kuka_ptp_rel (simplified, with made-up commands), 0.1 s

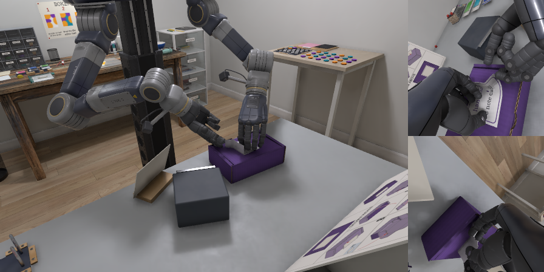R joints 50 45 -78 99 66 -67 -138, 517 -70 89, 80 39 -45, -60 52 -61, 16, tips 15 31 124, 24 62 126, 7 62 125, -10 40 66, -21 39 60. L joints 22 52 -64 79 54 -65 -12, 551 1 73, 2 -2 -100, -59 81 -3, 22, tips 16 -30 123, 21 -66 125, 4 -67 124, -12 -70 122, -28 -71 109. Torso joints 566. Base. Camera 1013 -469 473, -71 50 -50, 59 80 -5

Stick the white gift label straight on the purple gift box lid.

R: GRIP(15.9)
L: GRIP(28.7)
L: SET_index({index_x 0.0, index_y -1.0, index_z 0.3})
